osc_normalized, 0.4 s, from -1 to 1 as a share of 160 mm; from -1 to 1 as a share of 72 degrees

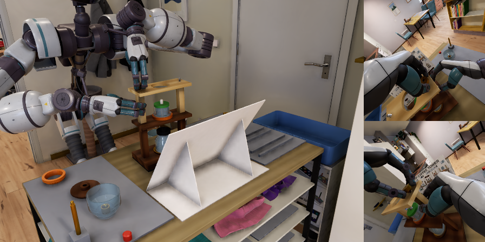R 669 -55 245, 12 96 -26, 99 -12 0, 18, tips 21 40 153, 28 78 154, 6 78 154. L 669 -47 327, -1 1 -100, -94 33 1, 20, tips 23 -39 153, 34 -80 154, 9 -79 154. Base. Camera 1548 -569 588, -72 58 -38, 64 77 -3

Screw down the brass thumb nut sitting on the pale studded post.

[-0.004, -0.001, 0.004, 0.004, 0.002, -0.001, 0.95, 0.000, 0.000, 0.000, 0.000, 0.000, 0.000, 0.000, 0.000, 0.000, 0.003, 0.000, 0.002, -0.003, -0.001, -0.546, 0.92, -0.005, -0.022, -0.012, -0.002, 0.025, -0.009, -0.003, 0.025, -0.010, 0.000, 0.000, 0.000]
